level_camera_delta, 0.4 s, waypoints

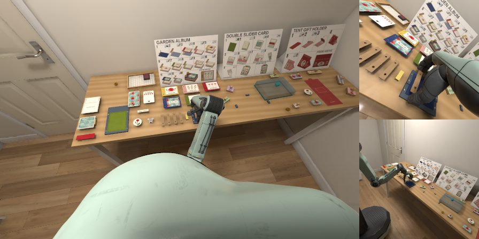R 100 671 479, 0 100 3, -17 -3 99, 90, tips 20 2 149, 31 110 150, 8 111 150, -14 48 80. Base. Head -19 58. Camera 720, 0 84 54, 100 0 0

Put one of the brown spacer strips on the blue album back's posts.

R500501500500500500483t500508500i500492500m500490500r500500499
